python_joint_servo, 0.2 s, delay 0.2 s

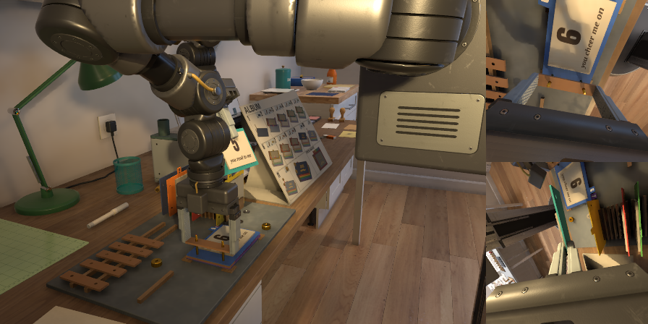R joints 109 3 -123 79 -63 56 79, 478 -58 221, -51 11 -85, 85 -3 -52, 5. L joints 95 17 -124 119 -59 -10 102, 409 148 56, 0 0 -100, -100 -6 0, 99. Torso joints 711. Base. Camera 9 701 422, 48 -83 -29, -87 -49 -2
right.servo_j([1.908, 0.053, -2.149, 1.378, -1.097, 0.985, 1.385])
right.gripper.move(0.005)
left.servo_j([1.665, 0.290, -2.158, 2.077, -1.033, -0.181, 1.773])
left.gripper.move(0.099)
torso.move(0.711)
base.move(0.000, 0.000, 0.000)

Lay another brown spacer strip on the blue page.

right.gripper.move(0.000)
left.servo_j([1.642, 0.288, -2.165, 2.058, -1.026, -0.197, 1.757])
left.gripper.move(0.088)
